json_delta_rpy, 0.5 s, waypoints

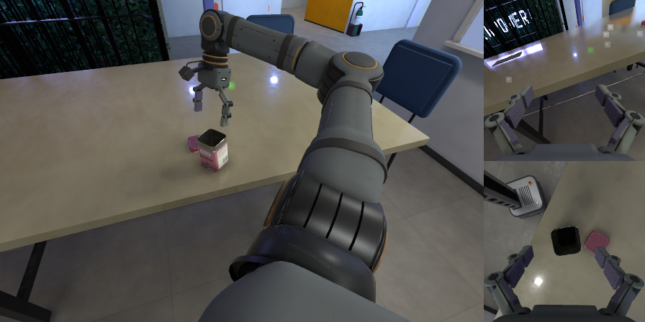R 424 -518 184, 3 25 -97, 95 -30 -4, 106. L 697 83 60, 58 -79 -20, -81 -53 -25, 106. Camera 92 -75 551, 33 -63 -70, -89 -46 0

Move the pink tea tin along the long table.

{"right": {"position": {"x": 4.7, "y": -23.0, "z": -33.5}, "rotation": {"roll": 4.8, "pitch": -3.7, "yaw": 11.0}}, "left": {"position": {"x": -6.8, "y": -136.9, "z": 5.9}, "rotation": {"roll": -11.3, "pitch": 9.7, "yaw": -5.1}}}
